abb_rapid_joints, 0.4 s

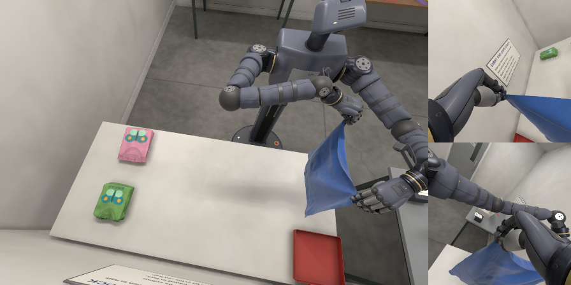R joints 103 19 -74 118 89 -46 25, 330 155 624, 3 37 -93, 9 92 38, 0, tips 15 46 122, 21 54 125, 4 55 124, -12 51 122, -28 53 109. L joints 80 38 -45 76 95 -67 -24, 663 156 623, 24 -35 -90, -52 74 -43, 0, tips 15 -42 125, 23 -52 126, 4 -50 125, -12 -47 122, -28 -49 109. Torso joints 900. Base. Camera 843 -304 1298, -41 -7 -91, -17 99 1
T_ROB_R: MoveAbsJ [102.6,19.0,-73.9,118.1,88.8,-46.0,25.1], vmax, fine, tool0;
T_ROB_R: g_MoveTo 0.0;
T_ROB_R: Set_thumb [15.2,45.7,121.9];
T_ROB_R: Set_index [21.1,54.2,124.7];
T_ROB_R: Set_middle [3.8,54.8,124.1];
T_ROB_R: Set_ring [-12.1,51.1,121.6];
T_ROB_R: Set_little [-28.0,53.2,109.5];
T_ROB_L: MoveAbsJ [79.7,38.2,-45.3,76.2,95.5,-67.0,-23.7], vmax, fine, tool0;
T_ROB_L: g_MoveTo 0.0;
T_ROB_L: Set_thumb [15.1,-42.0,125.3];
T_ROB_L: Set_index [23.0,-52.3,126.3];
T_ROB_L: Set_middle [4.3,-50.0,125.5];
T_ROB_L: Set_ring [-12.5,-47.1,121.7];
T_ROB_L: Set_little [-27.8,-48.8,109.5];
Set_torso [900.3];
Set_base [0.0,0.0,0.0];

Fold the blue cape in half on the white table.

T_ROB_R: MoveAbsJ [103.6,19.2,-74.1,117.8,89.9,-45.7,24.8], vmax, fine, tool0;
T_ROB_R: Set_thumb [16.7,52.3,119.3];
T_ROB_R: Set_index [20.1,48.7,122.4];
T_ROB_R: Set_middle [4.0,52.8,123.2];
T_ROB_R: Set_ring [-12.1,51.0,121.6];
T_ROB_L: MoveAbsJ [81.0,38.4,-46.8,75.6,96.6,-66.5,-23.9], vmax, fine, tool0;
T_ROB_L: Set_thumb [16.2,-59.5,118.9];
T_ROB_L: Set_index [20.4,-39.9,122.1];
T_ROB_L: Set_middle [4.0,-45.9,123.6];
T_ROB_L: Set_little [-27.7,-48.7,109.5];
Set_torso [884.6];
Set_base [0.2,0.0,0.0];
